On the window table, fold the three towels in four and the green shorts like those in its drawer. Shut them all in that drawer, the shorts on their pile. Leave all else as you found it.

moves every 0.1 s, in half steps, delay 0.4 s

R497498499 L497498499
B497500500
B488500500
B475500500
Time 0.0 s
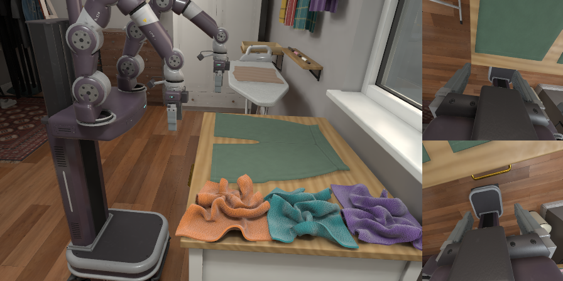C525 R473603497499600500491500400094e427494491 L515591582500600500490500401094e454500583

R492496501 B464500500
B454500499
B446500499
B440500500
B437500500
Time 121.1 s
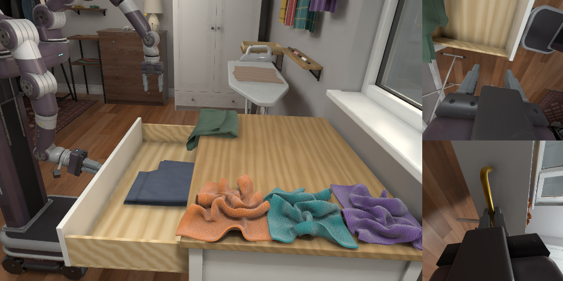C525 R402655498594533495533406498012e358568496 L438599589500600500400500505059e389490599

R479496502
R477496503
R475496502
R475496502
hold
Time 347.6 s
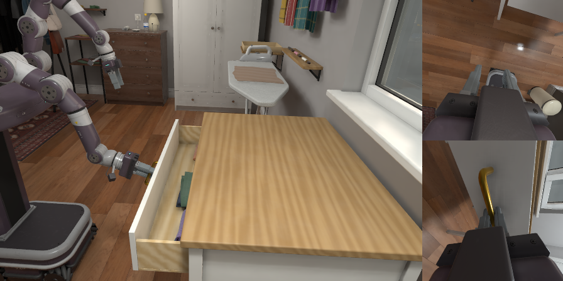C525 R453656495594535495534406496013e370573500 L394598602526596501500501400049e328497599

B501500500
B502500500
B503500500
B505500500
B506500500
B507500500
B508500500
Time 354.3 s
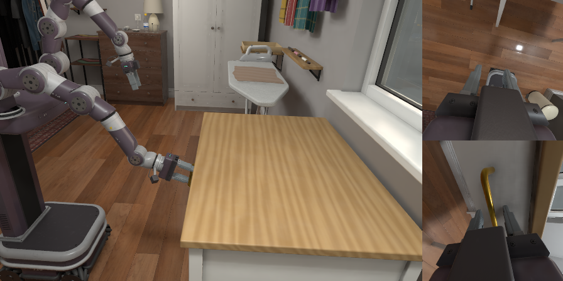C525 R491656493594535496535406498046e393582498 L416599601526597501500501400049e349497598

R416468503
R415468504500500500518
R421470503
R429472502
R444478502
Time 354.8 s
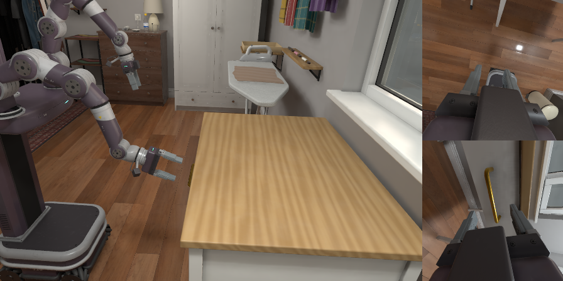C525 R473649494594535496535406498076e391567498 L416599601526597501500501400049e349497598

R461486501
R478492501
hold
hold
hold
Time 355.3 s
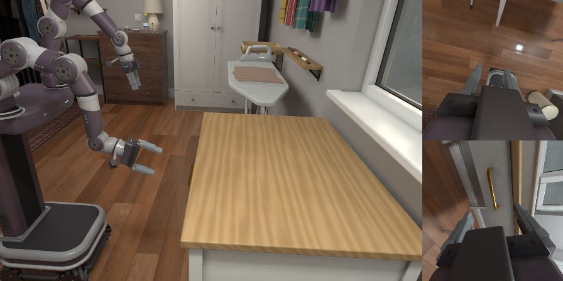C525 R454642495594535496535406498094e385554498 L416599601526597501500501400049e349497598

hold
hold
R498496501
hold
hold
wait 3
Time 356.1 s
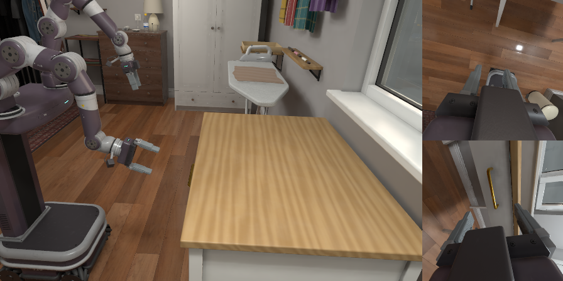C525 R453641495594535496535406498094e385553499 L416599601526597501500501400049e349497598

hold
hold
hold
hold
hold
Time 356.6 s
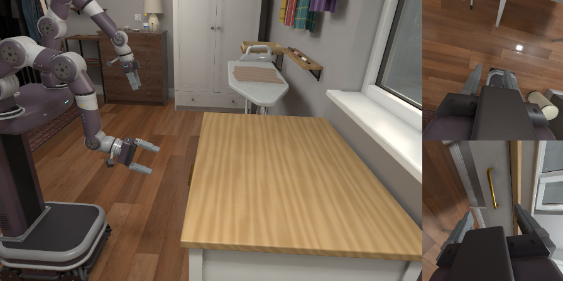C525 R453641495594535496535406498094e385553499 L416599601526597501500501400049e349497598

hold
hold
hold
hold
hold
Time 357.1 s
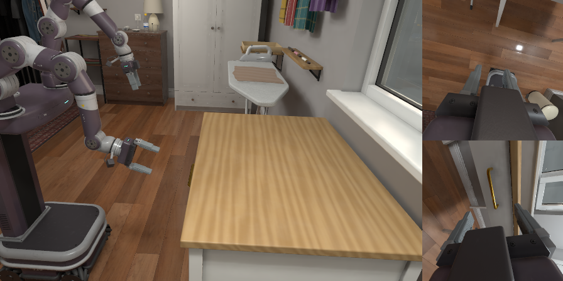C525 R453641495594535496535406498094e385553499 L416599601526597501500501400049e349497598

done
